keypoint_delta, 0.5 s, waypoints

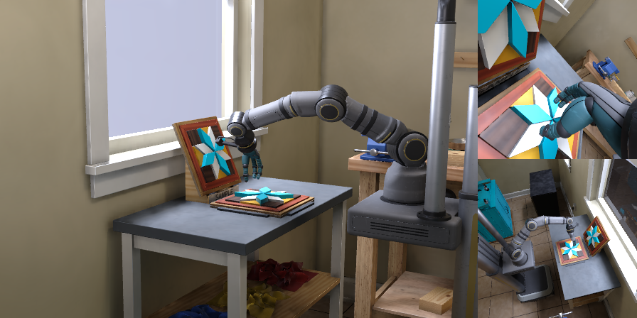R 44 431 2120, 0 100 0, 52 0 86, 48, tips 12 9 105, 18 69 105, 3 70 106. Base. Camera 527, 0 17 99, 100 -1 0

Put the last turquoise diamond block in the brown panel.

R522446415499500496503500504t500500499i500500500m500500500 B500500500
